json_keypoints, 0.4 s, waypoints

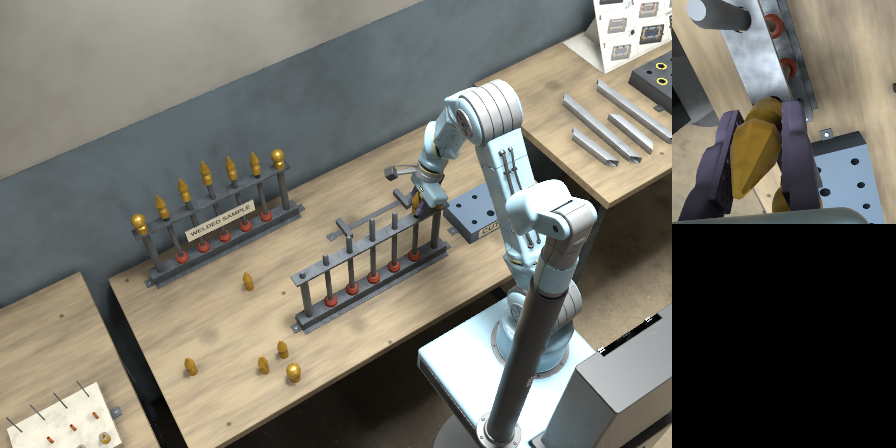R 483 14 252, 5 34 -94, 99 -13 0, 26. Base. Camera -380 672 1562, 55 -28 -79, -52 -85 -6
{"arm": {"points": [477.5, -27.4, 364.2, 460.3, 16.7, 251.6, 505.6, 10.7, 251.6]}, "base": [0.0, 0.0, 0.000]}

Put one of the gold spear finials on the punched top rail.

{"arm": {"points": [477.1, -28.1, 361.2, 472.6, 14.2, 248.5, 492.4, 11.6, 248.5]}, "base": [0.0, -0.1, 0.000]}
